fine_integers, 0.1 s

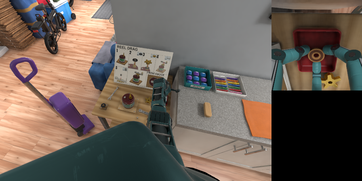R 435 445 27, 1 0 -100, -92 -39 -1, 31, tips 0 -24 152, 20 11 153, -21 12 152. Base. Head 66 54. Camera 60 67 807, 24 54 -81, 91 -41 0
43487,44514,2720,-26112,17343,-119,3072,0,-2444,15177,1953,1128,15261,-2077,1199,15234,0,0,0,11496,9418

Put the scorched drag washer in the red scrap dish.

43481,44508,2728,-26112,17343,-119,3297,0,-2615,15157,1954,1170,15219,-2090,1249,15202,-2,0,0,11491,9418
